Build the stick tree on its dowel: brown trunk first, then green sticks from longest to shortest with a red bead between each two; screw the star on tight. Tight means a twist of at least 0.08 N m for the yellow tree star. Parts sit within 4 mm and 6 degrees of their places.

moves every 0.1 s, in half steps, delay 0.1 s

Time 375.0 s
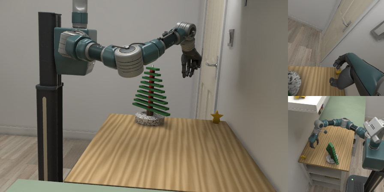C512 R555546588498600501551500586035t515522625i523573625m506572626r490540566l479539560e487525512

R586566519493476481500t500503499i500496500m500497499l500500499
R582572518493476481500t500502500i500499500m500500499l500501500
R580576518493474479500t500504499i500498499m500499499
R578578517493474479500t500500501i500501500m500501500
R575578515495476479500
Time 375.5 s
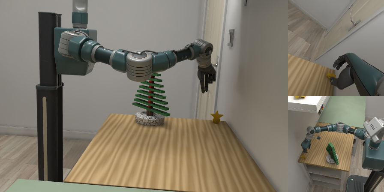C512 R577564592514599496531500595030t515524624i523569625m506570625r490540566l479540560e496530526

R569574514495478481500t500499500l500499500
R561566513497480481500
R545548511498486486500
R529530506499490490500
R514512504
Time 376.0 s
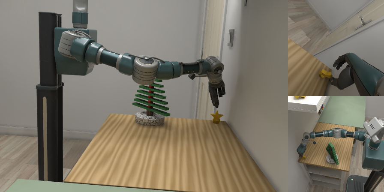C512 R592580595527596496516500599032t515523624i523571625m506570625r490540566l479539560e502536543

R504504503
hold
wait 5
R496498501
hold
hold
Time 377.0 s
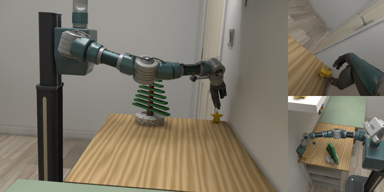C512 R594582595529596496514500599032t515523624i523571625m506570625r490540566l479539560e502536545

hold
R496516501
R495532503
R495548503498500500500
R497546504
R498538502
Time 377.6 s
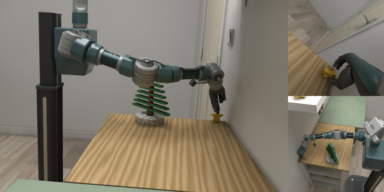C512 R593587595529596496514500599032t515523624i523571625m506570625r490540566l479539560e502539546

R498524500t500502500i500497500m500498500
R498512500t500504500i500495500m500496500
Rt500504500i500495500m500496500
R495502503t500504500i500495500m500496500
Rt500503500i500495500m500496500
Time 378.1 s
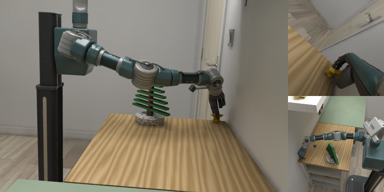C512 R594593595529596496514500599024t515527624i523566625m506566625r490540566l479539560e502541548

Rt500503500i500495500m500496500
Rt500503500i500495500m500496500
Rt500503500i500495500m500496500
Rt500504500i500494500m500496500
Rt500504500i500494500m500496500
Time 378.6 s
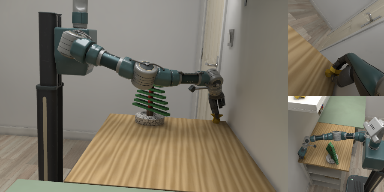C512 R593594595529596495514500599014t515531624i524559626m506561625r490540566l479539560e502542548

R498498502t500499500i500499499m500495500
Rt500502500i500497499m500499500
Rt501511497i499495498m500497498r500500499l500501499
R496488501t502520494i498491497m499495497r500500497l501500497
R494470501t502524492i497489496m499491496e503484490
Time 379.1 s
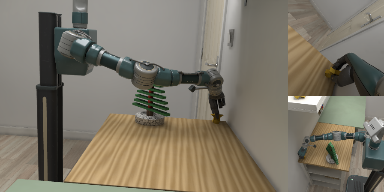C512 R594594595529596496514500599010t515532625i524556626m506558625r490540565l478539559e502541548

R486448500t502522492m499491496r500500497l501501497e496480471
R470430498500502498500i498487495m500490495r500500497l501501497e491480448
R450424495500506500500
R430422492500508500500r500500497l500500498
R418426492500508500500
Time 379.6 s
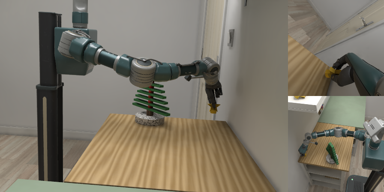C512 R587579594529595495517500599008t515533624i525555626m507558625r490540561l479540555e499538537

R412426491500508500500t503521492r500501497l500500498
R414426492500508502500
R414424492500510502500e468468439
R414426492500510502500r499501498l500501499
R414426492500510502500
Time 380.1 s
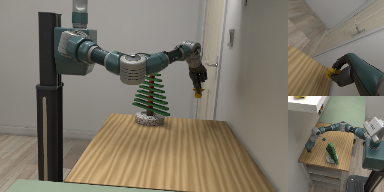C512 R566560591529595492524500597008t515533624i525555626m507558625r490541557l479540552e491533518

R416426492500508502500
R416424492500508500500t504522492r500502499l500501499
R416424492500508500500
R414424492500510502500
R414424492500510502500
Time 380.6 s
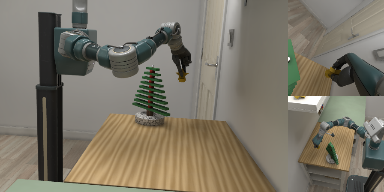C512 R545542588529595490531500595008t515533624i525555626m507558625r490543556l478542551e483525507

R416424492500508502500
R420426493500508502500e477456476
R424430493500508502500
R436442495500508500500
R454460497
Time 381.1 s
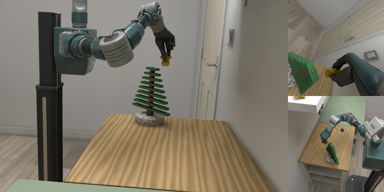C512 R525524585528595488539500592008t515533624i525555626m507558625r490543556l478542551e477515501

R474476500
R488488500
R494494501
hold
R497498504500502500500
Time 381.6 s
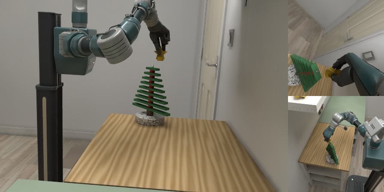C512 R520520585527595488540500592008t515533624i525555626m507558625r490543556l478542551e476512500

hold
R497500504500500500500
R495500503
R481506505
R465514507
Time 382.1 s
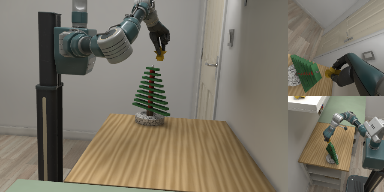C512 R520520585527596488540500592008t515533624i525555626m507558625r490543556l478542551e476512500

R458516508
R463516507
R477514507
R489516505
R497514504
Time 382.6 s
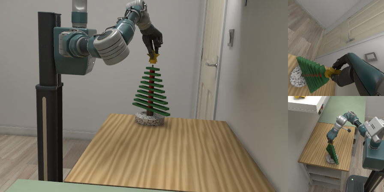C512 R512524586527595488540500592008t515533624i525555626m507558625r490543556l478542551e473513498

R498512502t505522492i496488495
R498510502
R498510502
R497508504
hold
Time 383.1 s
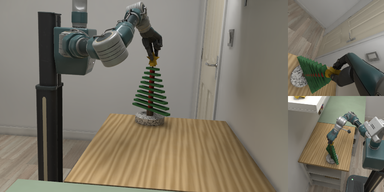C512 R512527586527595488540500591008t516533624i524556626m507557625r490543556l478542551e472514497

hold
R499502506500516500500
R499502506500530500500
R499502506500540500500
R499502506500540500500
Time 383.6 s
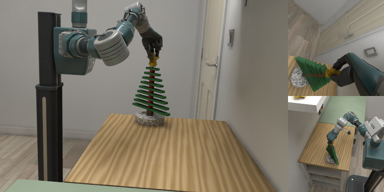C512 R512527586525596485552500585008t516532624i524555625m507557624r490543556l478542551e473513498

R501502506500540500500
R499502506500540500500
R499502506500542500500e521478521
R501502504498542498500t503517494i498491497m499494497
R501502504498540498500t501506498i499497499m500498499
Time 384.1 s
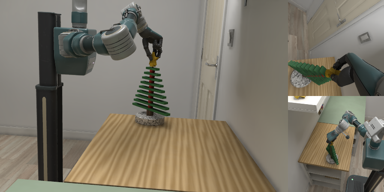C512 R512527586518596477578500562008t516532624i524555625m507557624r490543556l478542551e479509503

R499500504498538500500t500499500i500501500m500501500
R496496501500526500500i500502500e508478513
R494492499t501499500i500503500m500502500
R495490495504502501500t501499500i500503500m500502500e484490486
R501492494508500503500t501495500i500507500m500506500r500499501l500499501
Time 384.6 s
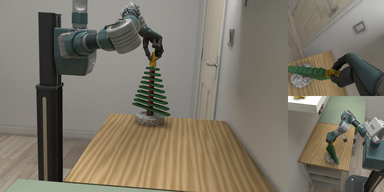C512 R512526586513596474590500544013t515530625i524557626m507559625r490543556l478542551e483504507

R505492491509500505500t500491500i500513500m500512500r500499502
R508494485509498505500t500487500i500517500m499518500r500498506l501498505
R507494477509492505500t500484500i500518500m499518500r500499504l501499504
R507494467509484505500t500489500m500511500r500497504l501498504
R498494457509480505500t500495500r500499505l501499503
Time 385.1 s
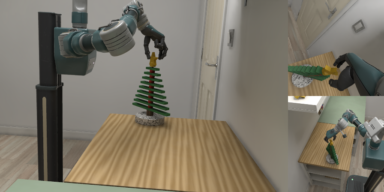C512 R514525581510598482588500548050t515514625i524578626m506580625r490541561l479540555e477505502

R488494454509478505500m500501500
R472496458509478505500i500501500l500500502
R460498468507478505500
R448500484507478507500r500500501l500500501
R441500502507478507500l500500501
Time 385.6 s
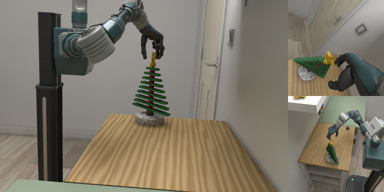C512 R509524571508599491578500563056t515511625i524583626m506582625r490540565l479539559e461511491

R444500522509478509500
R452500538507478509500
R469498548507478509500
R487498551507478507500
R510500546505478507500
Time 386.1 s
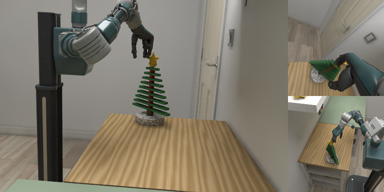C512 R497524578502600498564500577055t515511625i523582626m506582625r490540566l478539559e458512489

R531502539502478502500
R549502523500478502500
R561500509500478500500
R566500487500478500500
R565500471500478498500e506510501
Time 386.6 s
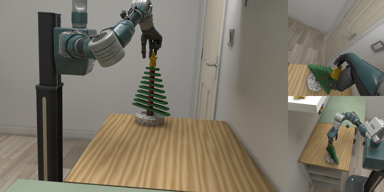C512 R508524584500600500548500588055t515511625i524582626m506582625r490540566l478539559e470514495

R553500455500478500500e495508495
R536498449500480500500e484508488
R514500447500480500500
R493498450500478498500
R471500461498478500500
